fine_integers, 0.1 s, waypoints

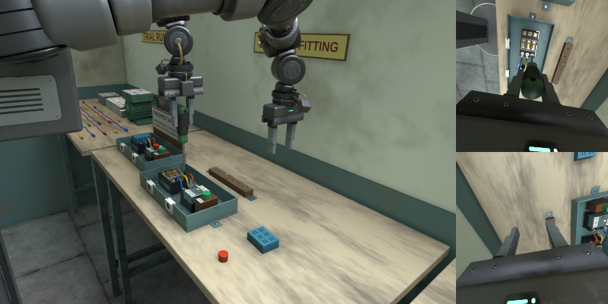R 618 -149 982, 0 0 -100, -100 -7 0, 54. L 403 20 1042, 0 0 -100, 100 1 0, 34. Camera 73 -736 1272, 50 78 -36, 85 -53 2
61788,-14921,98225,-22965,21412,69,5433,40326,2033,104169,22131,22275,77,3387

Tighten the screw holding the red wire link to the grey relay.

61775,-14875,98162,-22925,21389,57,5433,40418,2020,105860,18149,25626,88,46
